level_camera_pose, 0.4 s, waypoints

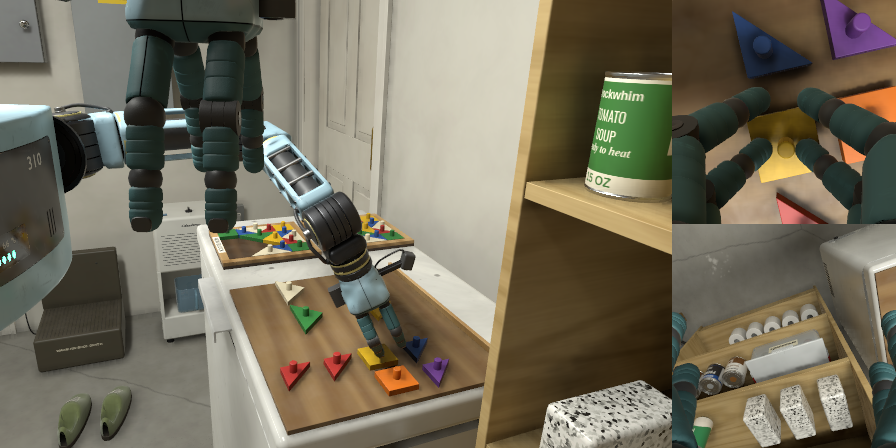R -76 75 306, 0 100 0, -3 0 100, 112, tips 19 -66 131, 19 66 131, -19 66 131, -19 -66 131. L 91 430 694, 42 91 6, 14 0 -99, 15, tips 19 15 131, 19 -16 131, -19 -15 131, -19 16 131. Base. Camera 473, 1 32 95, 100 -2 0
R481519326500600500497500600112t500500500i500500500m500500500r500500500 L523607424542591506514500401015t500500500i500500500m500500500r500500500 B500500500

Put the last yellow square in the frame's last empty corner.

L523607424542591506514500401001t500492500i500508500m500504500r500499500
